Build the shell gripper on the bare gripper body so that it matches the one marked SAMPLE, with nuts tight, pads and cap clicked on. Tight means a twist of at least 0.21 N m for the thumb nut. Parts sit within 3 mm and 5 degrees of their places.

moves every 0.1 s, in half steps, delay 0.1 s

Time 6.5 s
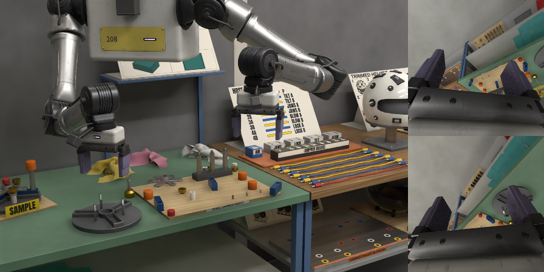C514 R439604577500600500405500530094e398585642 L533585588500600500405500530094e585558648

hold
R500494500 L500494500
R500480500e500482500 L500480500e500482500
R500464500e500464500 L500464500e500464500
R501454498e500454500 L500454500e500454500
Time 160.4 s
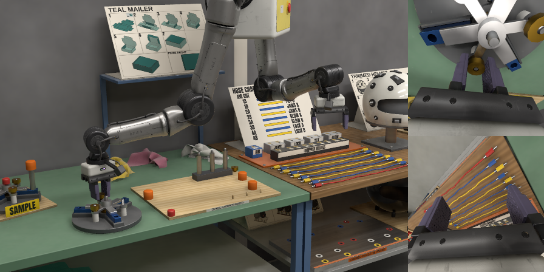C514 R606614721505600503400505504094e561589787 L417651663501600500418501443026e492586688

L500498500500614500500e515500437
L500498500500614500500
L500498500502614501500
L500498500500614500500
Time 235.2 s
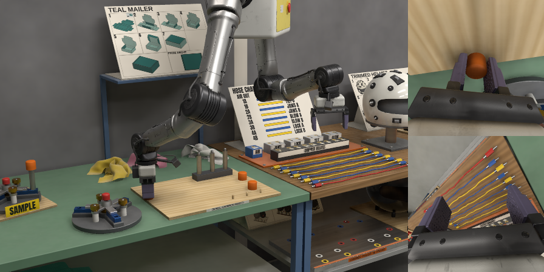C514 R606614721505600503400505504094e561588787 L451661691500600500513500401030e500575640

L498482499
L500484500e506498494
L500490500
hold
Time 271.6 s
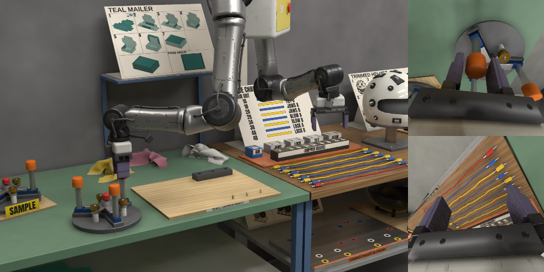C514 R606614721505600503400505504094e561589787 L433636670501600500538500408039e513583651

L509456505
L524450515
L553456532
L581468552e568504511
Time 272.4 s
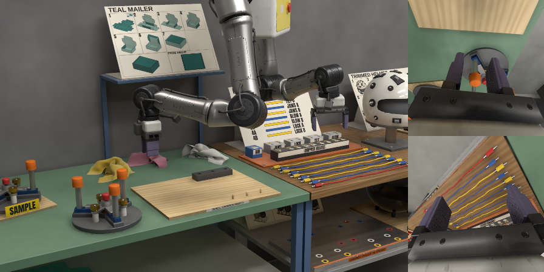C514 R606614721505600503400505504094e561588787 L458623685500600500538500408039e531583654

L606510568e589486527
L605514567e587480527
L598518562e579478528
L586520555e570478524
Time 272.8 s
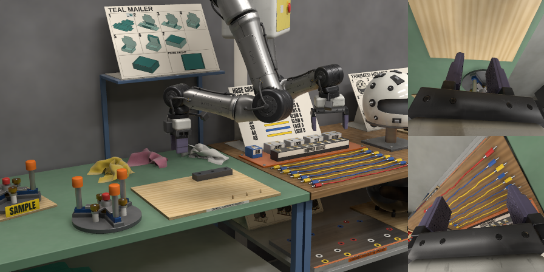C514 R606614721505600503400505504094e561589787 L480625699500600500538500408039e550580659

L560522539
L536520522
L514512508
hold
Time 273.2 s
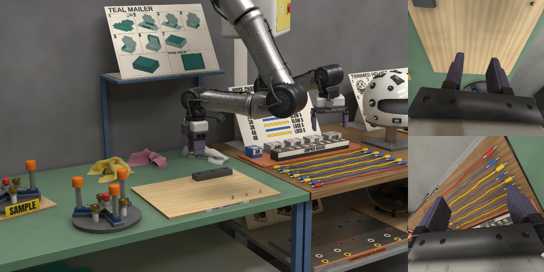C514 R606614721505600503400505504094e561589787 L492629706500600500538500408039e561576663

hold
hold
L500500500
hold
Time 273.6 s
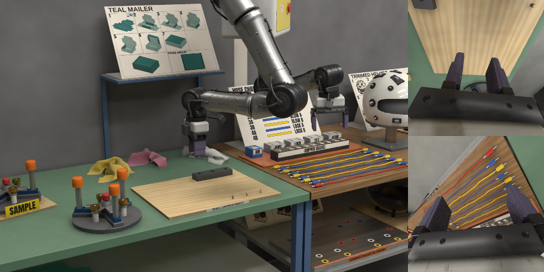C514 R606614721505600503400505504094e561589787 L492629706500600500538500408039e561576663

hold
hold
hold
hold
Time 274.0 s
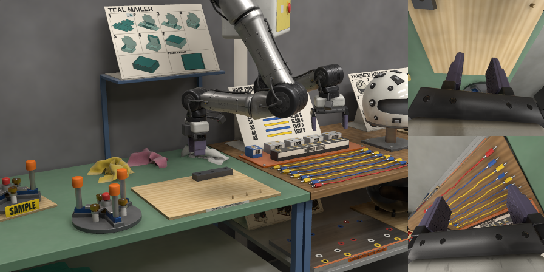C514 R606614721505600503400505504094e561589787 L492629706500600500538500408039e561576663

done
